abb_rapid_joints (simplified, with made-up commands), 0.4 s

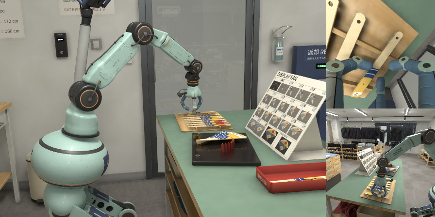R joints -23 30 86 6 50 -70, 496 257 29, 1 18 -98, 3 98 18, 34, tips 0 -25 133, 21 13 133, -22 13 133. Torso joints 164. Base. Camera 115 -1495 452, 12 97 -22, 99 -13 -3
MoveAbsJ [-22.9,30.1,85.8,6.4,49.6,-70.0], v10, fine, tool0;
g_MoveTo 34.1;
Set_thumb [0.0,-25.2,132.7];
Set_index [21.5,12.7,132.8];
Set_middle [-21.6,12.6,132.9];
Set_torso [163.5];
Set_base [0.0,0.0,0.0];

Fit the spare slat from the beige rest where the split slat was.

MoveAbsJ [-22.7,31.8,85.0,6.5,48.7,-69.9], v40, fine, tool0;
g_MoveTo 34.4;
Set_index [21.7,12.8,132.9];
Set_middle [-21.8,12.7,133.0];
Set_base [0.1,-0.2,0.0];
